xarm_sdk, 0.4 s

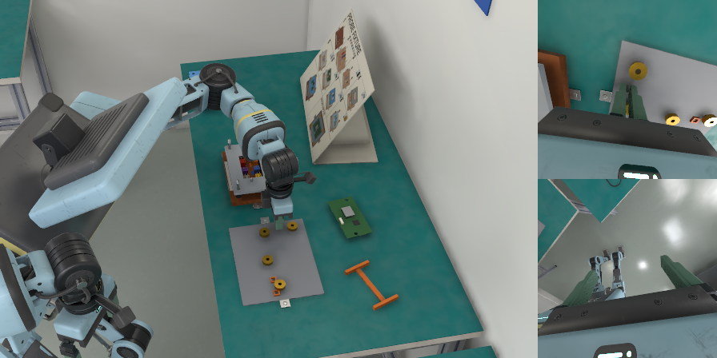R 328 -281 347, 0 0 -100, 0 -100 0, 110. L 468 345 25, 0 0 -100, 47 -88 0, 6. Base. Camera 785 -789 1337, -21 68 -70, 96 29 0
right.set_servo_cartesian([328.3, -280.8, 347.0, -180.0, 0.0, 0.0])
right.set_gripper_position(850)
left.set_servo_cartesian([468.3, 345.1, 25.5, 179.9, 0.0, 27.8])
left.set_gripper_position(50)
base.move(0.0, 0.0, 0.0)

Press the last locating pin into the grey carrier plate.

left.set_servo_cartesian([468.0, 346.0, 33.5, 179.9, 0.1, 27.8])
left.set_gripper_position(0)
base.move(0.0, 0.1, 0.0)
